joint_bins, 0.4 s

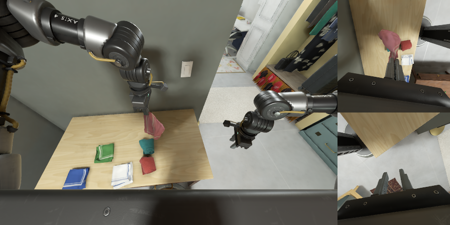R joints 94 55 -118 132 -70 -15 89, 362 -340 1058, 0 0 -100, 97 -26 0, 31. L joints 116 15 -108 117 -69 18 97, 440 102 1228, 0 1 -100, -100 9 0, 2. Torso joints 940. Base. Head 0 52. Camera 123 0 1629, 62 0 -79, 0 -100 0

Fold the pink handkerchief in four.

128 128 128 129 128 127 129 73 128 128 129 130 128 128 129 0 128 128 128 128 128 128
